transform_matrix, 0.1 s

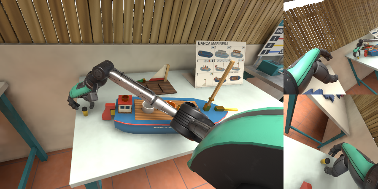R 592 -161 59, 13 -11 -98, 60 80 -1, 44, tips 15 17 124, 23 76 125, 6 76 125, -10 40 66, -22 40 59. L 367 410 344, 31 -59 -74, -65 43 -62, 61, tips 15 -9 124, 23 -84 125, 7 -84 125, -10 -40 66, -21 -39 59. Base. Head -40 32. Camera 138 -58 479, 56 -55 -62, -64 -77 10
right matrix: -0.785 0.605 0.134 0.592 0.594 0.796 -0.114 -0.161 -0.176 -0.009 -0.984 0.059; gripper: 0.044; thumb: 0.015 0.017 0.124; index: 0.023 0.076 0.125; middle: 0.006 0.076 0.125; ring: -0.010 0.040 0.066; little: -0.022 0.040 0.059
left matrix: -0.691 -0.651 0.315 0.367 -0.679 0.433 -0.593 0.410 0.250 -0.623 -0.741 0.344; gripper: 0.061; thumb: 0.015 -0.009 0.124; index: 0.023 -0.084 0.125; middle: 0.007 -0.084 0.125; ring: -0.010 -0.040 0.066; little: -0.021 -0.039 0.059
base: 0.000 0.000 0.000
head: -0.699 0.551

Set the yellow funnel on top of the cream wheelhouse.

right matrix: -0.784 0.605 0.137 0.594 0.594 0.796 -0.113 -0.162 -0.177 -0.007 -0.984 0.044; ring: -0.010 0.040 0.065
left matrix: -0.691 -0.651 0.315 0.367 -0.679 0.434 -0.593 0.410 0.249 -0.623 -0.741 0.344; thumb: 0.015 -0.008 0.124; ring: -0.010 -0.040 0.065
